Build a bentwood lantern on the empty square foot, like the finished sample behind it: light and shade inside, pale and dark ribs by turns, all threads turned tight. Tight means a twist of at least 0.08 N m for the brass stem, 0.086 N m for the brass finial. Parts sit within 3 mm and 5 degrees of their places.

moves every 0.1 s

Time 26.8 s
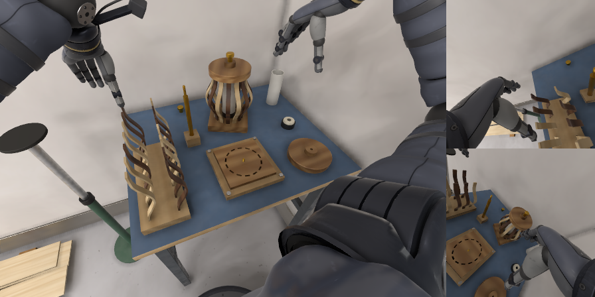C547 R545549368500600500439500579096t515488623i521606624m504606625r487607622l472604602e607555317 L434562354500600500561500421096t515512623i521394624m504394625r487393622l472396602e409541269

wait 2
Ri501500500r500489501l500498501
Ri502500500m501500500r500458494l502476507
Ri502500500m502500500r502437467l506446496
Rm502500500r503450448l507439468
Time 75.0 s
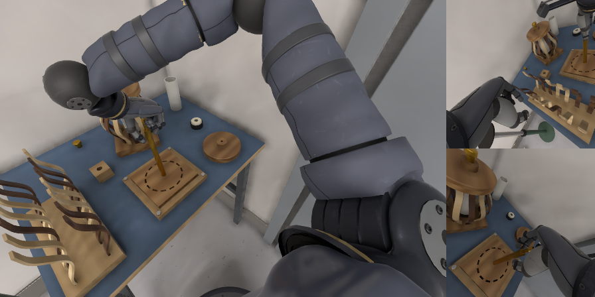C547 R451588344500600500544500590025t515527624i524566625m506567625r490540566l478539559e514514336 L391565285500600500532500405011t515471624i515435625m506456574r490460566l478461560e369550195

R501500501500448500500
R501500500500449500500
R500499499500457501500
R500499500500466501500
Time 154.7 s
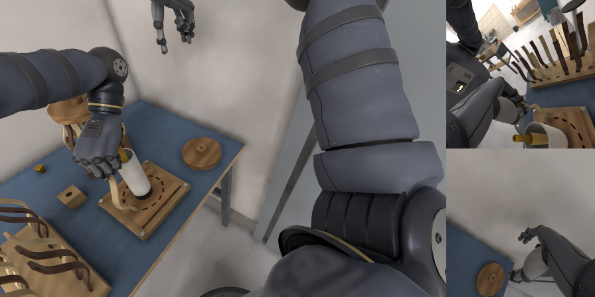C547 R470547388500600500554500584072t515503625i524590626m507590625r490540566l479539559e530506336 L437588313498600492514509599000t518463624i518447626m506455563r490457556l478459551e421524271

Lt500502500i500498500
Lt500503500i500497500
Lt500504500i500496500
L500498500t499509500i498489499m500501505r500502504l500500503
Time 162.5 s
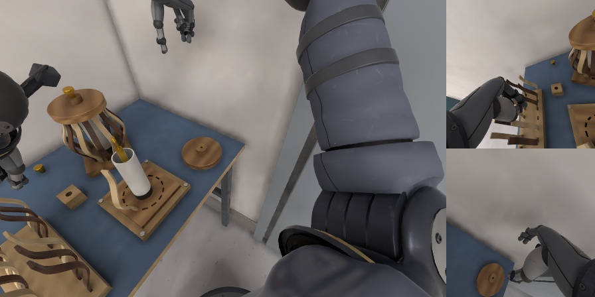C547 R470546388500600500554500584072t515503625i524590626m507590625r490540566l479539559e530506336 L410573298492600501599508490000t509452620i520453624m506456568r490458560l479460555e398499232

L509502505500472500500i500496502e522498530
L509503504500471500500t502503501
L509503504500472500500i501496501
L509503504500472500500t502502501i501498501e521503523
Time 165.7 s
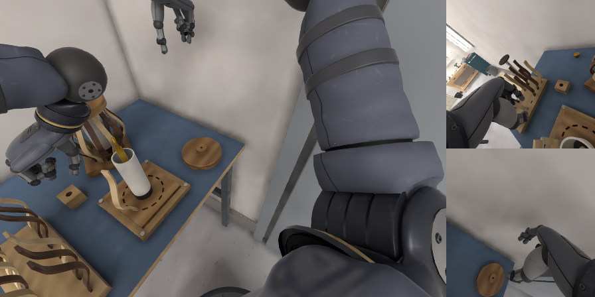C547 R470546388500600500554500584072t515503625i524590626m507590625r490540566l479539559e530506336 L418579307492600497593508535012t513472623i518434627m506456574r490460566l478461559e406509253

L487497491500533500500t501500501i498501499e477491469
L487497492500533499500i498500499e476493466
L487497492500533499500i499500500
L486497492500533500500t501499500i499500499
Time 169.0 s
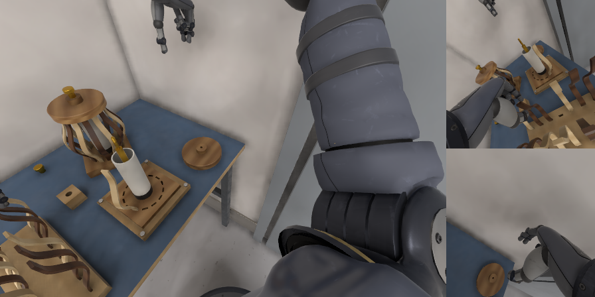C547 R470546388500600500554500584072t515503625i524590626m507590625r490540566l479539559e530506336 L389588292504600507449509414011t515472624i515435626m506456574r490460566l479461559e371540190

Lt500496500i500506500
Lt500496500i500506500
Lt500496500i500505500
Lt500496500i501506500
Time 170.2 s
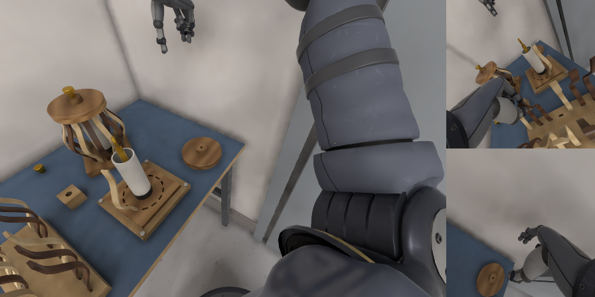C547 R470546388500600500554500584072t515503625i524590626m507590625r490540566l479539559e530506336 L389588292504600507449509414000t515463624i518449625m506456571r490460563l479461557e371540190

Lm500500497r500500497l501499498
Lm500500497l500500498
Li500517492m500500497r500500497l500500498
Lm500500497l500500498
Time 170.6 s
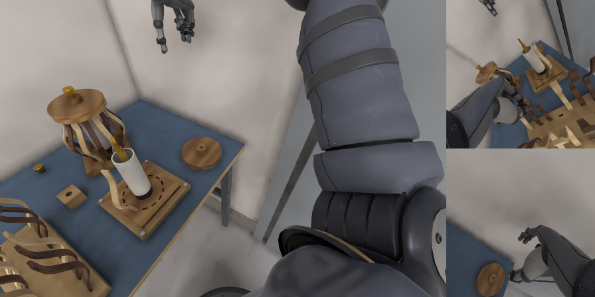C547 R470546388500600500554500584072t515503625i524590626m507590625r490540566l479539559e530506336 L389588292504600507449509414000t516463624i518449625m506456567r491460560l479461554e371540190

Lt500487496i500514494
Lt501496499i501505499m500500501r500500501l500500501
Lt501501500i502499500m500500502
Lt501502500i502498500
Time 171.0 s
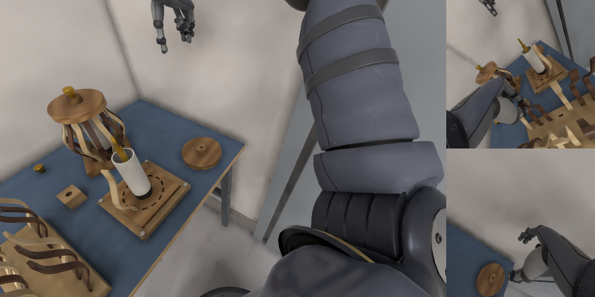C547 R470546388500600500554500584072t515503625i524590626m507590625r490540566l479539559e530506336 L389588292504600507449509414000t516465624i519448626m506456567r491460561l479461554e371540190

Lt500503500i501496500
Lt501503499i501491501
Lt500506499i499483500m500500503r500500502l500500502
Lt499506500i497484500m500500505r500499503l500501502
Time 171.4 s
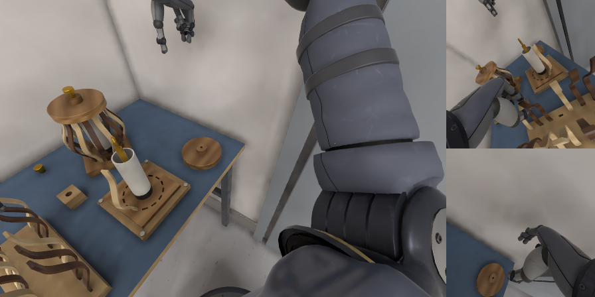C547 R470546388500600500554500584072t515503625i524590626m507590625r490540566l479539559e530506336 L389588292504600507449509414008t516470623i519439627m506456569r491460562l479461556e371540190

Lt499502501i497494498m500500505r499499503l501501503
Lt499499501i497500499r499500502l500500502
Li499502499m500500502r500500502l500500502
Li499501500
Lr500500502l500500501
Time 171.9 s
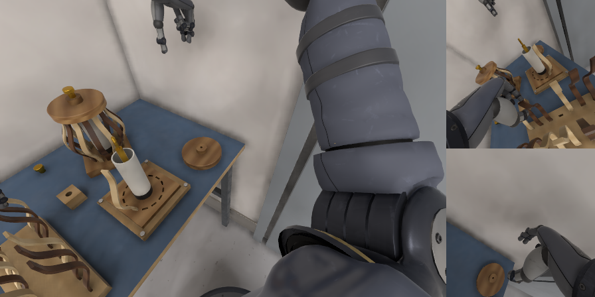C547 R470546388500600500554500584072t515503625i524590626m507590625r490540566l479539559e530506336 L389588292504600507449509414009t515470624i515436626m506456574r490459566l478461559e371540190

hold
hold
L502499499e501495499
L504499499e501495499
L503498499
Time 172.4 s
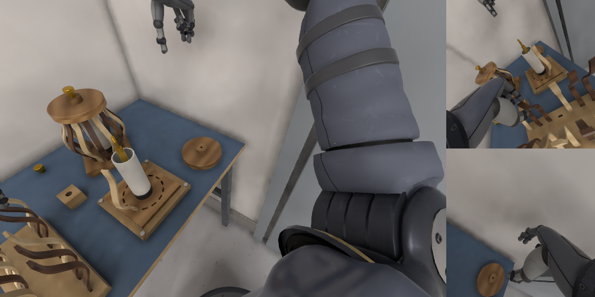C547 R470546388500600500554500584072t515503625i524590626m507590625r490540566l479539559e530506336 L390588291504600507449508414009t515470624i515436626m506456574r490460566l478461559e371539190

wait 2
L500500500
Lt500496500i500505500
Lt500495500i500506500
Lt500495500i501507500
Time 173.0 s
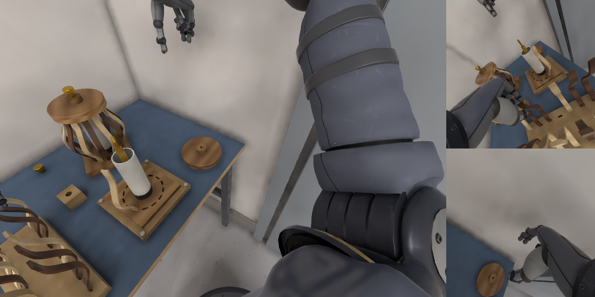C547 R470546388500600500554500584072t515503625i524590626m507590625r490540566l479539559e530506336 L390588291504600507449509414005t515468624i515439626m506456574r490460566l478461559e371539189

Lt500495500i501507500
Lt500495500i501506500
Lt500495500i501506499
Lt500498500i500504499
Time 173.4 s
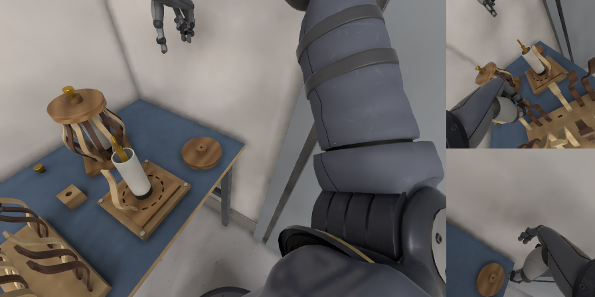C547 R470546388500600500554500584072t515503625i524590626m507590625r490540566l479539559e530506336 L390588291504600507449509414000t515463625i516445626m506456574r490460566l478461559e371539189

Lt501486494i502517493m500500499r500500498l501500499
Lt504471486i506530485m500500497r500500497l501499498
Lt506462478i509538476l501499497
Lt505463479m500500497r500500497
Lt505466481i508535478m500500497r500500497l500500498
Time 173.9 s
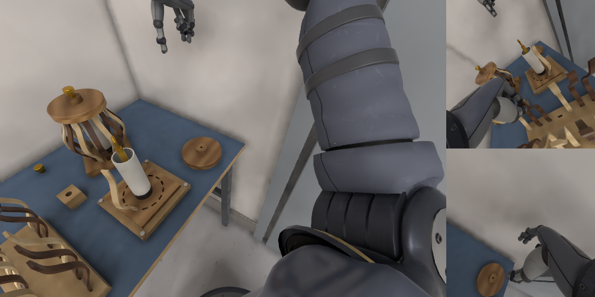C547 R470546388500600500554500584072t515503625i524590626m507590625r490540566l479539559e530506336 L390588291504600507449509414000t515461624i516448626m506456570r490459563l479460556e371539189

Lt504470485i507531482m500500497r500500497l500500498
Lt503474488i506528485m500500497r500500497l500500498
Lt503476489i505526487m500500497l500499498
Lt503478491i505524489m500500497r500499497l500499498
Lt502479491i504522489m500500497l500499498
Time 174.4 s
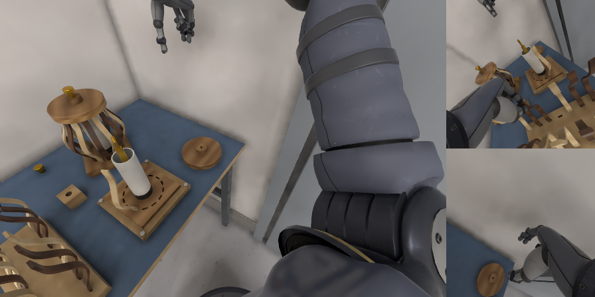C547 R470546388500600500554500584072t515503625i524590626m507590625r490540566l479539559e530506336 L390588291504600507449509414000t515461624i516447626m506456566r490459559l478459553e371539189

Lt502480492i504522490m500500497r500499498l500499498
L500498500t502481492i504521491m500499498r500499498
L500488500i503520491
L501477500500499500500t502481493r500499499
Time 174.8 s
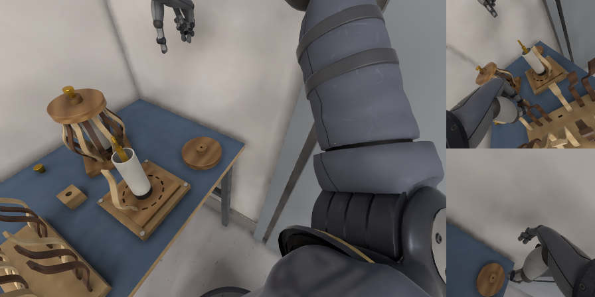C547 R470546388500600500554500584072t515503625i524590626m507590625r490540566l479539559e530506336 L390587291504600507449509414000t515461624i517448626m506455563r490458557l478459551e371538189

L502470500500497500500
L503469501500494500500t502481493i503519492
L507478503500486500500
L510489504500477500500e505483494
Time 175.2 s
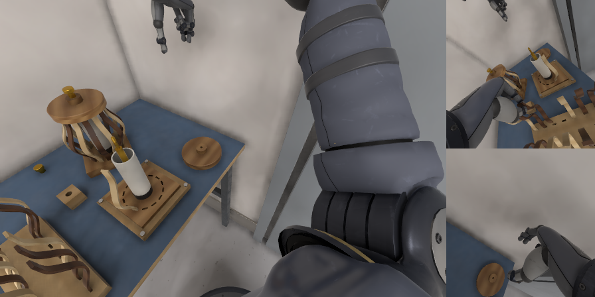C547 R470546388500600500554500584072t515503625i524590626m507590625r490540566l479539559e530506336 L391574292503600508460509409000t514462624i516448626m506455563r490457556l478458551e372534188

L511496504500472500500t504481493
L512499503500471500500
L512500503500471500500
L511500503500472500500
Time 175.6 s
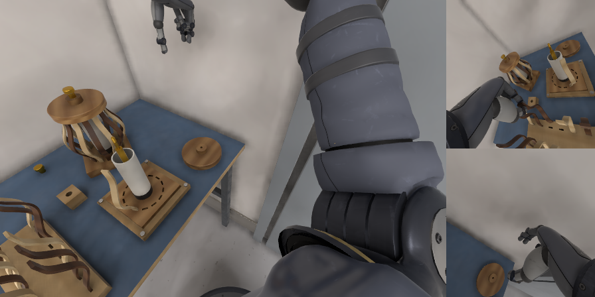C547 R470546388500600500554500584072t515503625i524590626m507590625r490540566l479539559e530506336 L396573293499600508501508400000t515462624i516448626m506455563r490457556l478458551e374526188

L511500503500472500500
L510499503500471500500
L510498503501471500500e508477525
L510499503501471500500e510475529
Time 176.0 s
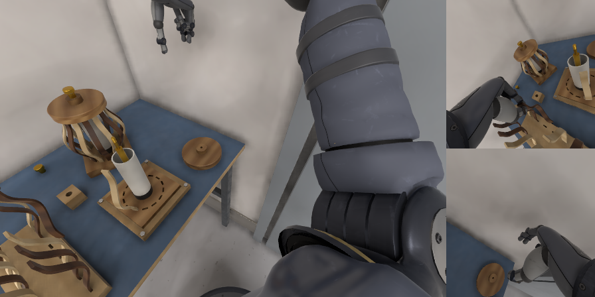C547 R470546388500600500554500584072t515503625i524590626m507590625r490540566l479539559e531506336 L401573294496600508542509410000t515462624i516448626m506455563r490457556l478458551e377518196

L510499504500471500500e513475534
L510500504499471499500e515477537
L510500504500471500500e517479538
L510500504500472500500e519481538
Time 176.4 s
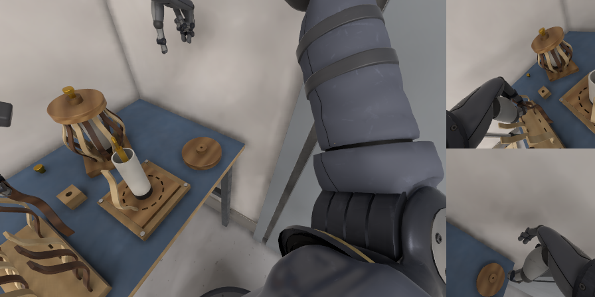C547 R470546388500600500554500584072t515503625i524590626m507590625r490540566l479539559e530506336 L404573296494600506573508432000t515462624i516448626m506455563r490457556l478458551e383508211

L509500504500472500500
L509500504500472500500
L510501504500472500500
L510501504499471500500e522492535
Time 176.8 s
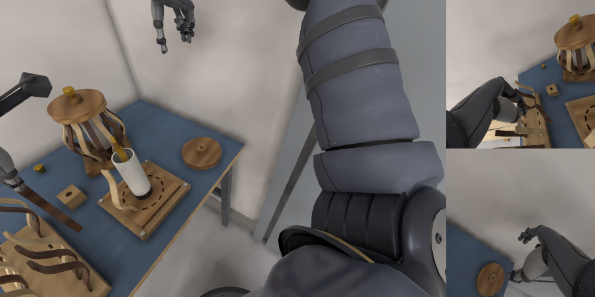C547 R470546388500600500554500584072t515503625i524590626m507590625r490540566l479539559e530506336 L409573297491600503596509474000t515462624i516448626m506455563r490457556l478458551e392503227

L509501504499471500500e522495533
L509502504500472500500e520499530
L509503505500472500500e518502528
L508503505500472500500e517504527
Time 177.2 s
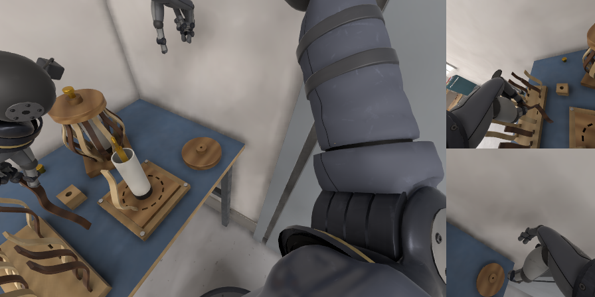C547 R470546388500600500554500584072t515503625i524590626m507590625r490540566l479539559e530506336 L412574299491600499599509511000t515462624i516448626m506455563r490457556l478458551e401502240

L509503504500472500500e516506525
L509503504500472500500e514508523
L509503504500472500500e518503520
L509503504500472500500e521499518
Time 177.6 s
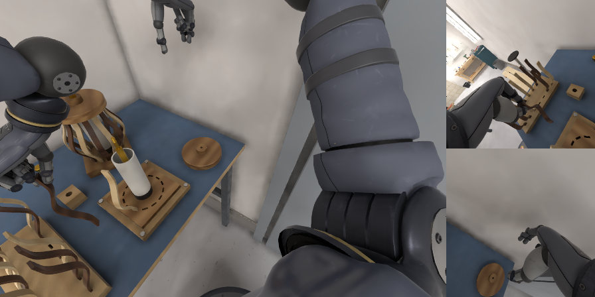C547 R470546388500600500554500584072t515503625i524590626m507590625r490540566l479539559e531506336 L417576301493600495582509556000t515462624i516448626m506455563r490457556l478458551e408504250

L509503505500472500500e517504517
L510504506500473500500e512510517
L512505510500476499500e513512518
L514506515500480499500e522507519
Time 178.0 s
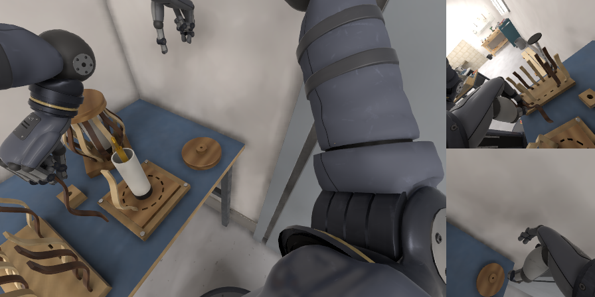C547 R470546388500600500554500584072t515503625i524590626m507590625r490540566l479539559e530506336 L422577304495600493553509584000t515462624i516448626m506455563r490457556l478458551e415507258

L514506517500488500500t505481492i504518492e523507518
L513505518e516511516
L509505514e508512512
L505504510
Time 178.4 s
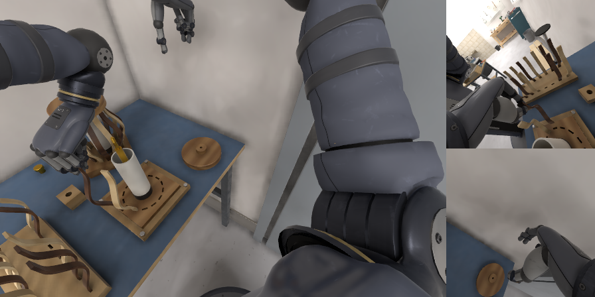C547 R470546388500600500554500584072t515503625i524590626m507590625r490540566l479539559e530506336 L427579311496600492544509589000t515462624i516448626m506455563r490457556l478458551e422511265

L502502504
L501500501
hold
hold
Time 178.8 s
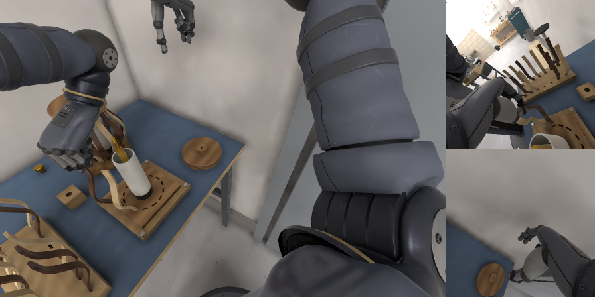C547 R470546388500600500554500584072t515503625i524590626m507590625r490540566l479539559e530506336 L428580312496600492544509589000t515462624i516448626m506455563r490457556l478458551e424513266

hold
hold
hold
L502501501
L504503502
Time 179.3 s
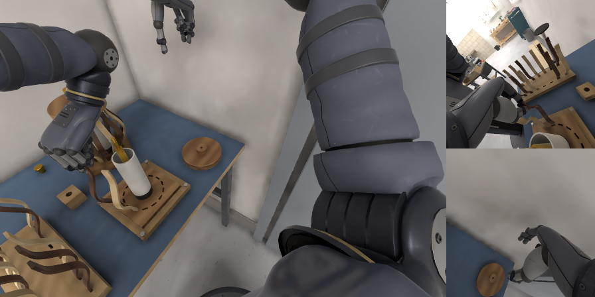C547 R470546388500600500554500584072t515503625i524590626m507590625r490540566l479539559e530506336 L428580313496600492544509589000t515462624i516448626m506455563r490457556l478458551e424513266

L505503502
L504503502500501500500
L502503501
L500503500
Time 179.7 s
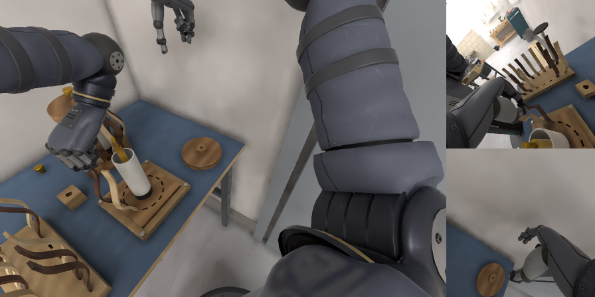C547 R470546388500600500554500584072t515503625i524590626m507590625r490540566l479539559e530506336 L429582313496600492545509589000t515462624i516448626m506455563r490457556l478458551e425514267

L500505500
L500506500
hold
hold
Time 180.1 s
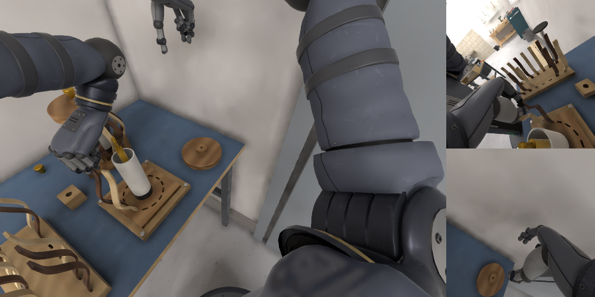C547 R470546388500600500554500584072t515503625i524590626m507590625r490540566l479539559e530506336 L429584313496600492545509589000t515462624i516448626m506455563r490457556l478458551e425515268

hold
L501504503
L501508506
L501510505
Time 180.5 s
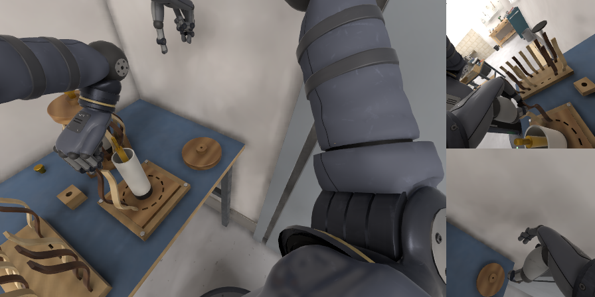C547 R470546388500600500554500584072t515503625i524590626m507590625r490540566l479539559e530506336 L430586315496600492545509589000t516462624i516448626m506455563r490457556l478458551e425516269

L500510502
L500507500
hold
hold
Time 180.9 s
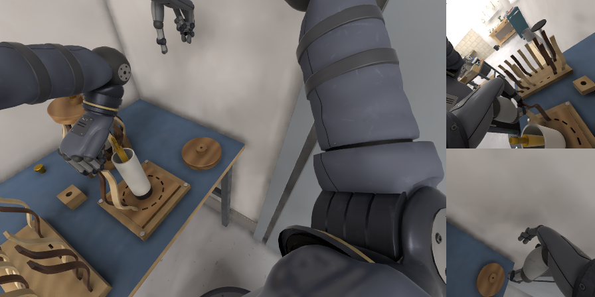C547 R470546388500600500554500584072t515503625i524590626m507590625r490540566l479539559e530506336 L430588315496600492545509589000t516462624i516448626m506455563r490457556l478458551e425518270

hold
Lt503486495i503514495
Lt501495499i501505499
Lt500501500i500499500
Lt500503500i499499499
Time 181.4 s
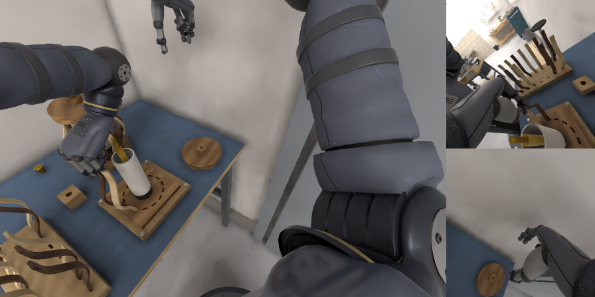C547 R470546388500600500554500584072t515503625i524590626m507590625r490540566l479539559e530506336 L430588315496600492545509589000t516463624i517447626m506455563r490457556l478458551e425518270

Lt500503500i499496500
L500498500t500503500i498492501
L500488500t500509500i497481500m500501505r500500503l500501501
L500477499m500502507r500501504l501502505
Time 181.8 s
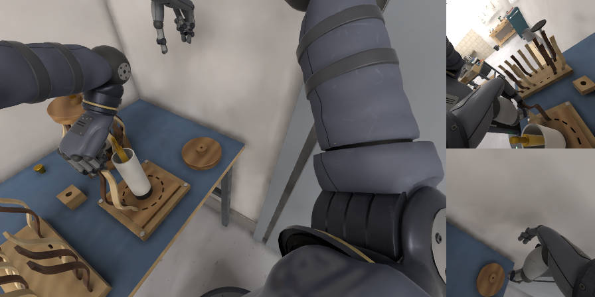C547 R470546388500600500554500584072t515503625i524590626m507590625r490540566l479539559e530506336 L430586315496600492545509589005t515469625i515441627m506455564r490458557l478459551e425517269

L498472496500505500500t500503500i499490499m500502505r500500505l500501504e493489491
L494475491501511500500i500500499m500502504r500501505l500501503e487485486
L488484484501520499500m500501503r499500503l500500502e475486479
L484492479501528499500m500500502e466488473
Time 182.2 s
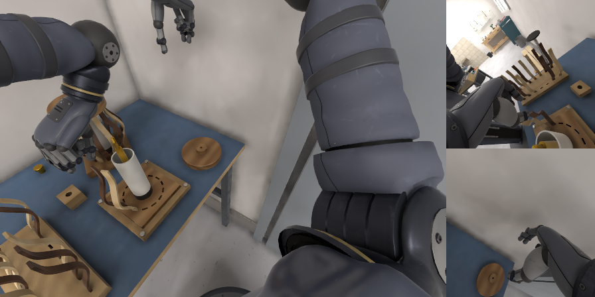C547 R470546388500600500554500584072t515503625i524590626m507590625r490540566l479539559e530506336 L427576312495600494559508580011t515472625i515433626m506458571r490459563l478460556e419511263

L482497478502533499500m500499502r500500502l501500502
L482500478502534498500
L484501479501534498500i500501500l500500502
L485500480500533499500m500499502r500501501
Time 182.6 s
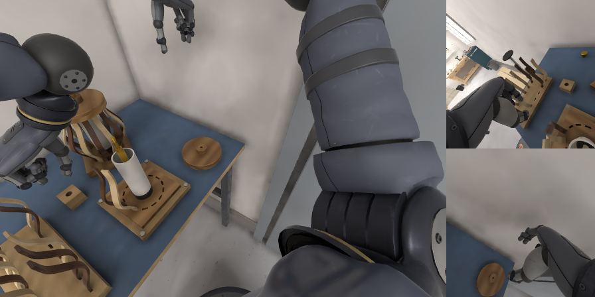C547 R470546388500600500554500584072t515503625i524590626m507590625r490540566l479539559e530506336 L419576303496600499591504541011t515472625i515434626m506458573r490459565l479461558e405506249

L485499481500533499500
L484499482500534498500r500501501e472496457
L484498483500534498500l501501501e473499455
L485498483500533499500
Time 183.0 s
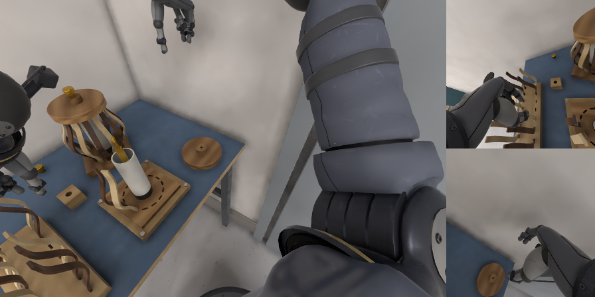C547 R470546388500600500554500584072t515503625i524590626m507590625r490540566l479539559e530506336 L413575295498600501600502491011t515472625i515434626m506457574r490460566l478461559e392504231

L486498484500533499500
L486499485500534499500
L486500485500534500500
L486500485500534500500e481524445
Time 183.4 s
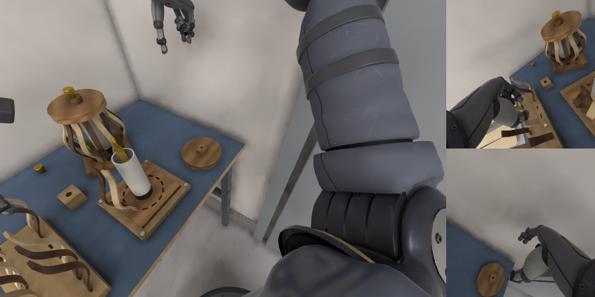C547 R470547388500600500554500584072t515503625i524590626m507590625r490540566l479539559e530506336 L407575289500600501586501448011t515472625i515434626m506457574r490460566l479461560e380512208

L486500485500534500500e486526445
L485500484500534500500
L485501483501534501500
L485502484501534501500
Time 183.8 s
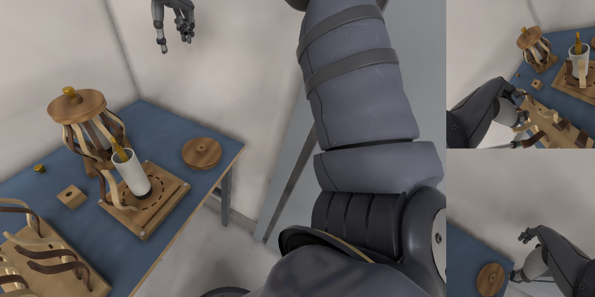C547 R470546388500600500554500584072t515503625i524590626m507590625r490540566l479539559e530506336 L400575282500600502543502410011t515472625i515434626m506457574r490460566l479461560e375525185

L485502483501534501500
L484501483502534500500
L484500484503534500500
L485500484503534500500
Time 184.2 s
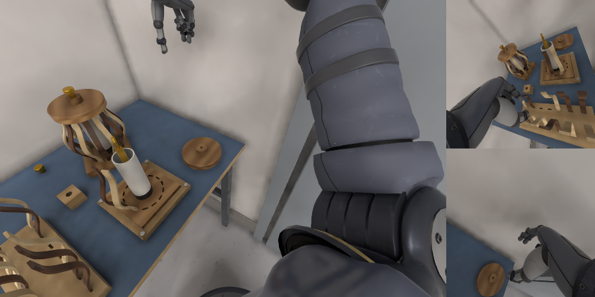C547 R470546388500600500554500584072t515503625i524590626m507590625r490540566l479539559e530506336 L393576275501600504494505400011t515472625i515434626m506457574r490460566l479461560e376538170

L487500486502532500500
L489502488502528500500e501503496
L492511492502521500500
L495520495502513500500
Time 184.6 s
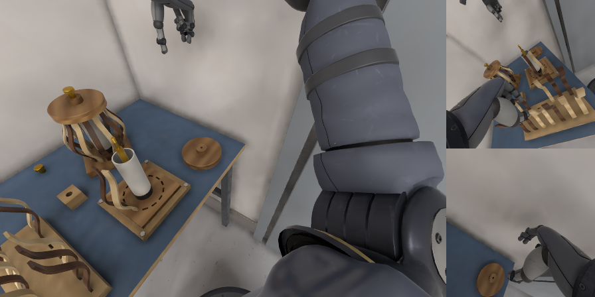C547 R470546388500600500554500584072t515503625i524590626m507590625r490540566l479539559e531506336 L388577269504600507454508411011t515472625i515434626m506457574r490460566l479461560e376541168

L498524497500507500500
L499522499
L500517500500500500500
L501512500
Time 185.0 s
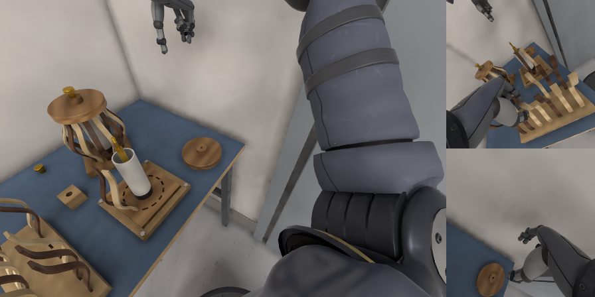C547 R470547388500600500554500584072t515503625i524590626m507590625r490540566l479539559e531506336 L388587269505600507449509414011t515472625i515434626m506457574r490460566l479461560e376544167

hold
L500501500
hold
L500500500
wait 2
Lt500495500i501506500
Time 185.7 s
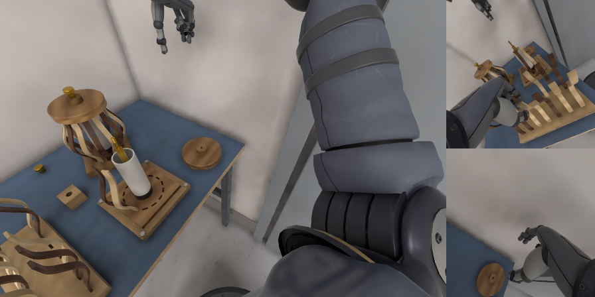C547 R470546388500600500554500584072t515503625i524590626m507590625r490540566l479539559e530506336 L388588269505600507449509414011t515472625i515434626m506457574r490460566l479461560e376544167

hold
Lt500495500i501506500
Lt500495500i501506500
Lt499495500i500506500
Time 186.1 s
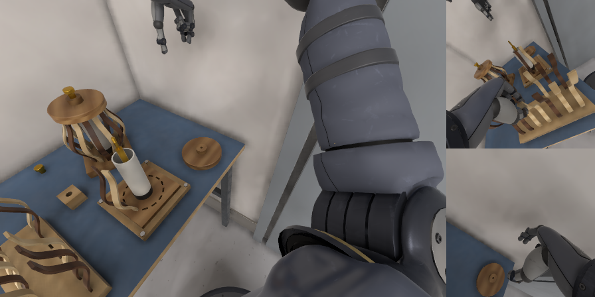C547 R470546388500600500554500584072t515503625i524590626m507590625r490540566l479539559e531506336 L388588269505600507449509414002t515466625i516441626m506457574r490460566l479461560e376544167

Lt499495500i500506500
Lt500495500i501506500
Lt501498499i501504499
Lt502485494i503517493m500500498r500500499l500499499
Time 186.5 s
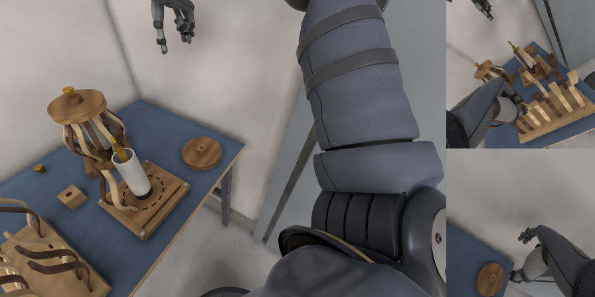C547 R470546388500600500554500584072t515503625i524590626m507590625r490540566l479539559e530506336 L388588269505600507449509414000t515463625i517447626m506457574r490460566l479461560e376544167

Lt504469485i505528484m500500497r500500497l500500497
Lt506458476i507534477m500500497l501500497
Lm500500497r500500497l501500497
Li508536477m500500497r500500497l501499497
